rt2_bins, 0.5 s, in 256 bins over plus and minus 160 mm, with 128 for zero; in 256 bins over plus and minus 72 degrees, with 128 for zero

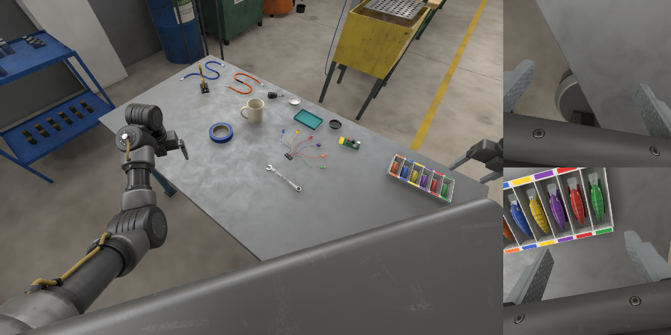R 269 -808 151, 1 -1 -100, -77 -64 0, 80. L 612 160 116, 0 0 -100, 0 -100 0, 110. Base. Camera 118 -18 723, 53 -14 -84, -26 -97 0

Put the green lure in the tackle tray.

0 128 129 129 128 129 128 70 128 128 128 128 128 128 0 128 128 128
